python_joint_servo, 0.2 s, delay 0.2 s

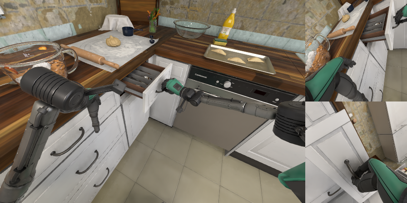R joints 71 58 -89 75 62 19 -3, 693 -293 2, 71 12 -69, 54 54 65, 0, tips 15 44 123, 21 51 125, 8 50 124, -13 58 122, -28 49 109. L joints 43 12 -35 127 7 -115 39, 469 58 129, 0 0 -100, -100 0 0, 96, tips 15 12 123, 21 -106 124, 4 -106 125, -13 -107 122, -28 -104 102. Torso joints 185. Camera 171 -28 458, 67 -25 -70, -30 -95 6
right.servo_j([1.246, 1.007, -1.558, 1.303, 1.078, 0.340, -0.044])
right.gripper.move(0.000)
right.move_thumb(0.015, 0.044, 0.123)
right.move_index(0.021, 0.051, 0.125)
right.move_middle(0.008, 0.050, 0.124)
right.move_ring(-0.013, 0.058, 0.122)
right.move_little(-0.028, 0.049, 0.109)
left.servo_j([0.746, 0.206, -0.604, 2.212, 0.122, -2.009, 0.678])
left.gripper.move(0.096)
left.move_thumb(0.015, 0.012, 0.123)
left.move_index(0.021, -0.106, 0.124)
left.move_middle(0.004, -0.106, 0.125)
left.move_ring(-0.013, -0.107, 0.122)
left.move_little(-0.028, -0.104, 0.102)
torso.move(0.185)

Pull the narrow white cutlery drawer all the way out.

right.servo_j([1.308, 0.694, -1.545, 1.010, 1.056, 0.273, -0.009])
right.move_thumb(0.021, 0.083, 0.097)
right.move_index(0.019, 0.027, 0.112)
right.move_middle(0.005, 0.040, 0.118)
right.move_ring(-0.012, 0.053, 0.120)
right.move_little(-0.027, 0.049, 0.109)
left.servo_j([0.743, 0.208, -0.603, 2.216, 0.122, -2.009, 0.678])
